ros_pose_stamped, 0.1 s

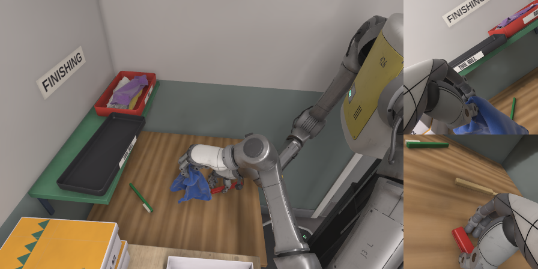R 463 27 17, 4 6 -100, 96 -27 2, 35, tips 15 26 134, 25 77 135, 6 78 135, -11 77 131. L 524 213 332, 38 -4 -93, -92 -14 -37, 0, tips 19 -50 131, 24 -64 136, 6 -61 135, -12 -57 131. Base. Camera 363 647 885, 22 -71 -66, -94 -33 4
right_pose: {position: {x: 0.4630, y: 0.0274, z: 0.0175}, orientation: {x: -0.795, y: -0.606, z: -0.035, w: 0.011}}
right_gripper: {position: 0.0351}
right_thumb: {thumb_x: 0.0146, thumb_y: 0.0260, thumb_z: 0.1338}
right_index: {index_x: 0.0248, index_y: 0.0767, index_z: 0.1350}
right_middle: {middle_x: 0.0061, middle_y: 0.0779, middle_z: 0.1348}
right_ring: {ring_x: -0.0113, ring_y: 0.0766, ring_z: 0.1314}
left_pose: {position: {x: 0.5241, y: 0.2129, z: 0.3323}, orientation: {x: -0.738, y: 0.647, z: -0.157, w: 0.112}}
left_gripper: {position: 0.0000}
left_thumb: {thumb_x: 0.0188, thumb_y: -0.0501, thumb_z: 0.1307}
left_index: {index_x: 0.0242, index_y: -0.0642, index_z: 0.1355}
left_middle: {middle_x: 0.0061, middle_y: -0.0611, middle_z: 0.1345}
left_ring: {ring_x: -0.0115, ring_y: -0.0575, ring_z: 0.1314}
base: {forward: 0.0000, left: 0.0000, turn_left: 0.000}

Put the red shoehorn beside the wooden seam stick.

right_pose: {position: {x: 0.4626, y: 0.0280, z: 0.0171}, orientation: {x: -0.794, y: -0.606, z: -0.039, w: 0.009}}
right_gripper: {position: 0.0305}
right_thumb: {thumb_x: 0.0144, thumb_y: 0.0280, thumb_z: 0.1340}
right_index: {index_x: 0.0248, index_y: 0.0733, index_z: 0.1352}
right_middle: {middle_x: 0.0061, middle_y: 0.0745, middle_z: 0.1349}
right_ring: {ring_x: -0.0113, ring_y: 0.0739, ring_z: 0.1314}
left_pose: {position: {x: 0.5239, y: 0.2128, z: 0.3324}, orientation: {x: -0.738, y: 0.647, z: -0.157, w: 0.112}}
left_thumb: {thumb_x: 0.0198, thumb_y: -0.0669, thumb_z: 0.1227}
left_index: {index_x: 0.0221, index_y: -0.0471, index_z: 0.1285}
left_middle: {middle_x: 0.0059, middle_y: -0.0543, middle_z: 0.1315}
left_ring: {ring_x: -0.0115, ring_y: -0.0580, ring_z: 0.1313}
base: {forward: 0.0001, left: 0.0000, turn_left: 0.000}
